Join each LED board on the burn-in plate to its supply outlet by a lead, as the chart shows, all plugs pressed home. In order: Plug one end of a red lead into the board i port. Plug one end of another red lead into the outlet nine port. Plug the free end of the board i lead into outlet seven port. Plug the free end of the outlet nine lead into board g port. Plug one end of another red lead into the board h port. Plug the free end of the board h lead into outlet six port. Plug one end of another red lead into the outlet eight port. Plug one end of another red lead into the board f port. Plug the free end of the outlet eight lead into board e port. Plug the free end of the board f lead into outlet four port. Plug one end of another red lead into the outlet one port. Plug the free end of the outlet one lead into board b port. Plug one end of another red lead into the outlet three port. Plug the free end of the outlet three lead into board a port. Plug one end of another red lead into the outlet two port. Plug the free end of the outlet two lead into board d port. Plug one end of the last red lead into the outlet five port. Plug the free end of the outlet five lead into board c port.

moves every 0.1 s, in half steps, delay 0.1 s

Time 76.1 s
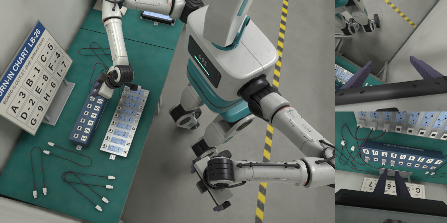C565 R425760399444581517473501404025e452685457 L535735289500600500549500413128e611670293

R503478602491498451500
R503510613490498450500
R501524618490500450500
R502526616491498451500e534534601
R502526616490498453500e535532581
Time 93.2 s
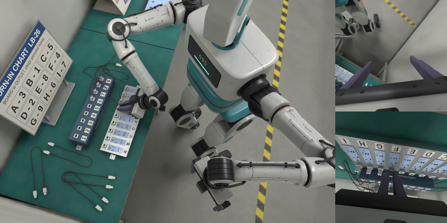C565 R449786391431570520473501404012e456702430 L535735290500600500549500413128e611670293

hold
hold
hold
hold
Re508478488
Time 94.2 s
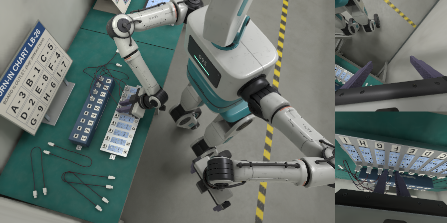C565 R449786390432570519474501404025e461690424 L535735290500600500549500413128e611670293

R541434492499504490500
R541418501500506482500
R556438509498514464500
R577474514496522447500
R592504509493528442500
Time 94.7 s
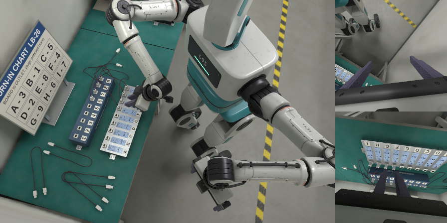C565 R463769390450584522467505406025e461679430 L535735290500600500549500413128e611670293

R599522499490532441500
R601532487487536441500
R597538477484540444500
R591532464483542448500e480556526
R586522452483544451500
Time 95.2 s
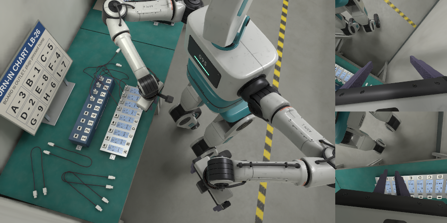C565 R490776387507598518444519419025e454690440 L535735290500600500549500413128e611670293

R575512440483546454500
R563504430483548454500
R544496420482552457500
R528490415481554461500
R510478410481554464500
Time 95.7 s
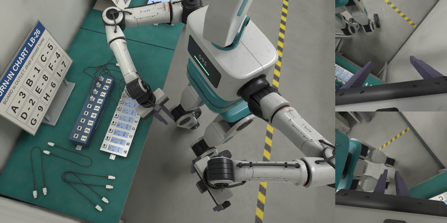C565 R507777369549586489424536446025e451705446 L535735290500600500549500413128e611670293

R492468408481556464500
R472460407482558465500
R455454408483560469500e499516523
R438452416485560471500e499508523
R422452422486560472500e497502524
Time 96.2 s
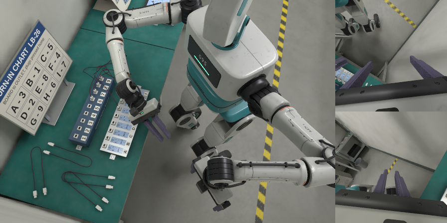C565 R503767346557566451419554479025e450714452 L535735290500600500549500413128e611670293

R407456433487560474500
R398460444490558477500
R389466455490558480500
R386474466491556481500
R384480478494554481500
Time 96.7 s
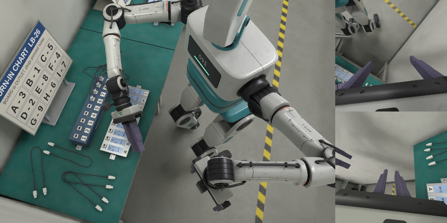C565 R474755327529546416435573518025e449712457 L535735290500600500549500413128e611670293

R382486488495554483500
R381490500495554483500e519358459
R376494512498552483500e531370451
R370500526501554486500e532404455
R376504533501554486500e524440470
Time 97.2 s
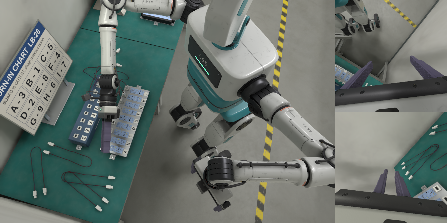C565 R441752327492541409464584541025e452685452 L535735290500600500549500413128e611670293

R380510543501552486500e517464480
R390518554504552486500e514476485
R398522563505550485500e512478489
R404526570505550485500e504490499
R410526576505550485500e498500507
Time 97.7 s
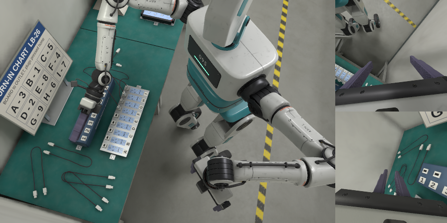C565 R413755339459545421496586551025e457676448 L535735290500600500549500413128e611670293

R419534584507550483500e495506512
R429534591508548485500e495506515
R437536597509548483500e496504514
R445538603509548483500e496506514
R456540607509548483500e496506514
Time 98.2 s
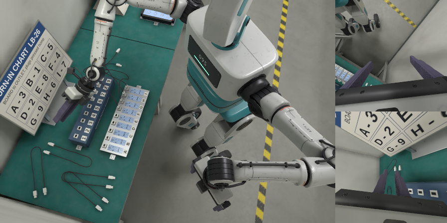C565 R389764366434558452536580548025e455677452 L535735290500600500549500413128e611670293

R466538612511548482500e495506515
R476536613512548481500e492514524
R488534616511548479500e493514525
R501532618512548478500
R511522617515548478500
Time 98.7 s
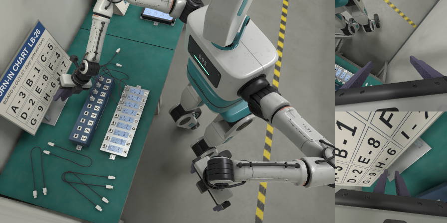C565 R382774398433574490568566532025e453680458 L535735290500600500549500413128e611670293

R521516619515546478500
R535508617515546475500e503490519
R546500614517546474500e505488514
R558490606518546473500e505490517
R567486601518544473500e502494517
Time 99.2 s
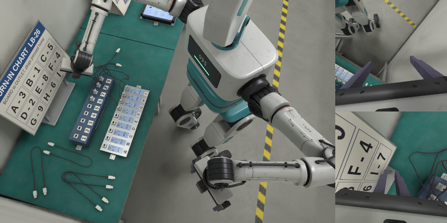C565 R389777427452585524588547508025e454678464 L535735290500600500549500413128e611670293

R574488594519544470500
R582494588520542468500
R588510580519540467500
R593528573517540465500
R596536564519538464500
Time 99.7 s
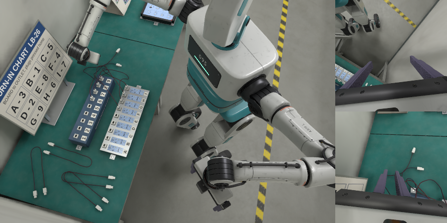C565 R411776452493586550595521477025e454679470 L535735290500600500549500413128e611670293

R596534559519534464500e487560525
R574540546513526472500e490570536
R545550535508514485500e494562529
R520538519e496540514
hold
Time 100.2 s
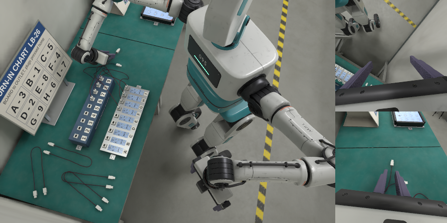C565 R433788468531575558588500453025e451695477 L535735290500600500549500413128e611670293

R500502500500500500500
hold
hold
R505500512e503506519
R513502526e509508540
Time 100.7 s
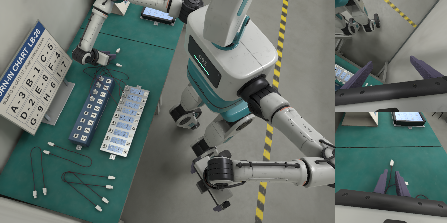C565 R433789468531575558588500453025e451697477 L535735290500600500549500413128e611670293

R518504538e514514555
R521504541499498499500e517516558
R519510536
R515516529
R508518517e507518520
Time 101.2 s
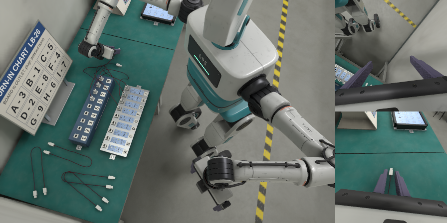C565 R438791477530576558589500454025e454700490 L535735290500600500549500413128e611670293

R503516506e504518510
R501512501e500510500
R500510500e500506500
hold
R500502500
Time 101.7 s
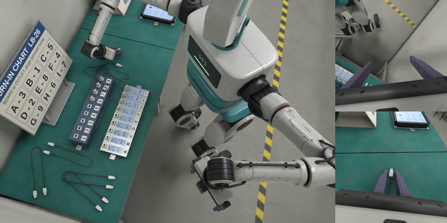C565 R439795479531575558589499454025e455704492 L535735290500600500549500413128e611670293

hold
R500502500500500500475
hold
hold
hold
hold
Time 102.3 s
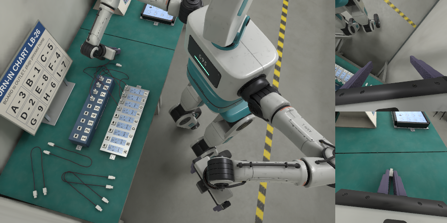C565 R439795479530575558589500454013e455704492 L535735290500600500549500413128e611670293

hold
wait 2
R500476500
R501444499500502506500
R501416486500508521500
R502404469502514536500
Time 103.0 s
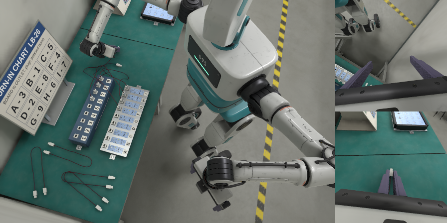C565 R439791479530576558589500454012e456701495 L535735290500600500549500413128e611670293

R500416438505520547500e506456500
R500440411502524552500e490460468
R501462391497524556500e480468445
R503478384491526556500e477474429
R502486383487526555500e479474422
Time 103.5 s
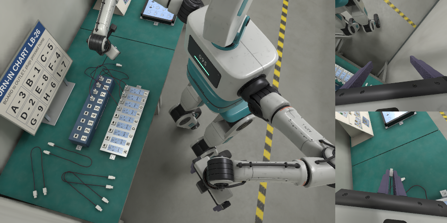C565 R439770463506583556573535441012e456691492 L535735290500600500549500413128e611670293

R502488383484526554500
R502486383482526554500
R502486383477526553500
R502486383473526551500
R502488383470524551500e505486404
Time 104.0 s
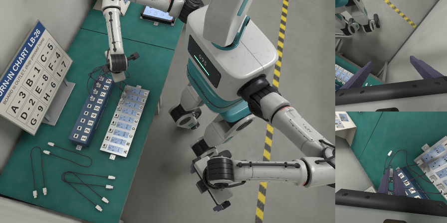C565 R440765427470583546526554420012e452685467 L535735290500600500549500413128e610670293

R500486384466524549500e514486402
R502488383463522549500
R506502384461520546500
R511524393461520543500
R517558420463516536500
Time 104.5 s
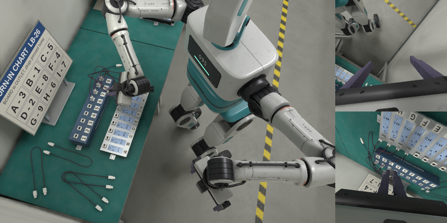C565 R441763395441574531485527405012e456685439 L535735290500600500549500413128e610670293

R520584450467510529500e517558436
R517580477481504517500
R515560492
R510534499499500499500
hold
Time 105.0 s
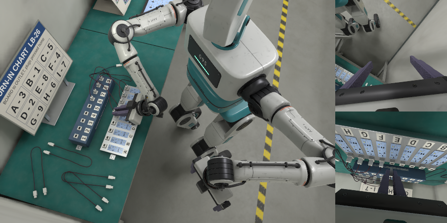C565 R446780382427565521473501404012e460698422 L535735290500600500549500413128e611670293

hold
hold
R499504501
R499510501
R500512500
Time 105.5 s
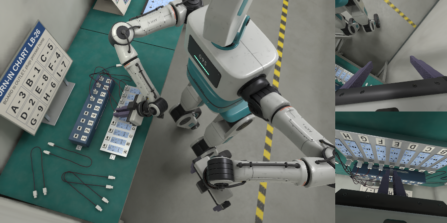C565 R446782382428566521473501404012e460699422 L535735290500600500549500413128e611670293

R501512501
R501514501
R499516501
R499518501
R499520501
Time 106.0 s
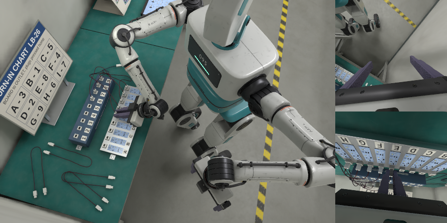C565 R446785382427565521473501404012e461702422 L536735290500600500549500413128e611670293

R499522501
R499522501
hold
hold
R499516501499500496500
